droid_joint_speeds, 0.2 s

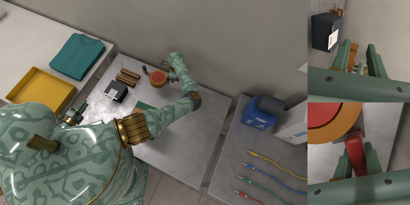R joints 25 65 -24 75 98 -98 148, 410 -564 849, 0 0 -100, 85 -53 0, 22. L joints 44 37 -95 109 -53 -43 31, 417 0 890, 70 -70 -14, 10 -9 99, 29. Torso joints 360. Base. Camera -143 -255 1887, 39 -12 -91, -34 -94 -2

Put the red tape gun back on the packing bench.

[-0.03, -0.38, -0.08, -0.47, -0.44, 0.43, -0.40, 1.00, 0.00, 0.01, 0.00, 0.01, 0.00, 0.00, 0.00, 0.73, 0.000, 0.000, 0.000, 0.00]
